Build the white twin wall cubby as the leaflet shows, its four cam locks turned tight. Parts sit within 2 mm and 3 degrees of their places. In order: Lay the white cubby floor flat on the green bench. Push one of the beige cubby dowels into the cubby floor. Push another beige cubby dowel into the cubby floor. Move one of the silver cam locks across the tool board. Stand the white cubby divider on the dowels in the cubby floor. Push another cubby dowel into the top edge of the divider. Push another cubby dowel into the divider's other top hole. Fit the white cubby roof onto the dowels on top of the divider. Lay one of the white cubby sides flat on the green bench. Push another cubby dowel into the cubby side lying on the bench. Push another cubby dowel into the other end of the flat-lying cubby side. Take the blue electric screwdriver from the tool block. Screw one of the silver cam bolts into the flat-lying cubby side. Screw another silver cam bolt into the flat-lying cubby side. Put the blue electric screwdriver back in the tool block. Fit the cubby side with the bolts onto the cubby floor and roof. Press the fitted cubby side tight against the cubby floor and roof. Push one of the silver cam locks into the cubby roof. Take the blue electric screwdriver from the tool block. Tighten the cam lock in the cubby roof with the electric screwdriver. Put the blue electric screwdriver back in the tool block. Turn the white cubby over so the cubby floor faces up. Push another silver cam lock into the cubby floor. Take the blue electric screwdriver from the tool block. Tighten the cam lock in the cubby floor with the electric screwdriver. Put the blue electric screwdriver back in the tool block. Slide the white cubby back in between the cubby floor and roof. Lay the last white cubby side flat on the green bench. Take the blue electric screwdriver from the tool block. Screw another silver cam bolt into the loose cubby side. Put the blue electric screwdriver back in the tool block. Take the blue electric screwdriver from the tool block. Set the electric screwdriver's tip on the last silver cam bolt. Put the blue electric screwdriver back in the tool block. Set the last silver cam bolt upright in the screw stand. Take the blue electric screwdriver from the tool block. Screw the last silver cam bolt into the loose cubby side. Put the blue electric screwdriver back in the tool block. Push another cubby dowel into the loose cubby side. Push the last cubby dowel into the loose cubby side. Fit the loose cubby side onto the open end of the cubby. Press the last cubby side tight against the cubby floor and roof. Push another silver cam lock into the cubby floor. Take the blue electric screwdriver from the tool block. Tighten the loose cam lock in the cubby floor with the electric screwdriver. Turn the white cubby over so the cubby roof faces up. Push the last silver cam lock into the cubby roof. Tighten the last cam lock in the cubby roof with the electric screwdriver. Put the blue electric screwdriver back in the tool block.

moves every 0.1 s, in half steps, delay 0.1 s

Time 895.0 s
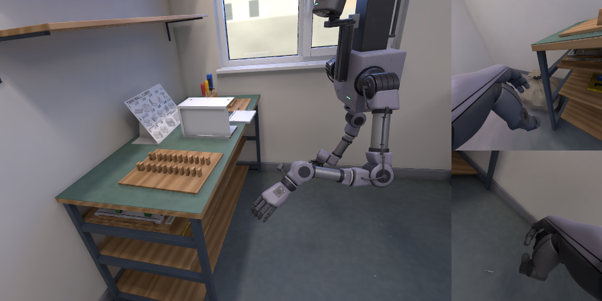C528 R638770638499600500511500599007t515531609i522562610m505544574r489540566l473537559e679657602 L516674443458590514572524565065t515494624i524413625m505413625r486414622l464413609e634656457

R500526500e510534498 L500526500e497536497
R500520500e507524499 L500520500e499526497
R500514500e500514500 L500514500e500514500
R500508500e497506501 Le500506500
